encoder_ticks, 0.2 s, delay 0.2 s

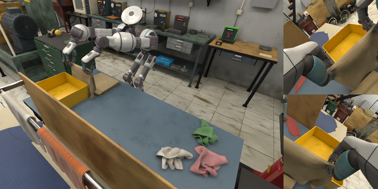R joints 136 11 -80 57 65 -76 44, 1012 48 245, 3 1 -100, 100 5 3, 1, tips 23 51 151, 29 72 154, 6 71 154. L joints -33 142 79 64 95 -60 14, 1000 272 246, 2 -1 -100, -97 24 -2, 3, tips 24 -49 151, 29 -73 155, 6 -71 153. Torso joints 265. Base. Camera 1586 1185 825, -65 -45 -61, -60 80 5
3590,2173,1143,2694,2784,1185,2544,1,23,51,151,29,72,154,6,71,154,1668,3663,2943,2781,3128,1362,2206,3,24,-49,151,29,-73,155,6,-71,153,265,0,0,2048

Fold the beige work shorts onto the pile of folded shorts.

3590,2172,1143,2695,2782,1185,2547,0,25,71,142,29,54,147,6,64,150,1669,3660,2941,2784,3126,1362,2210,0,24,-71,142,29,-54,147,6,-64,150,265,0,0,2048
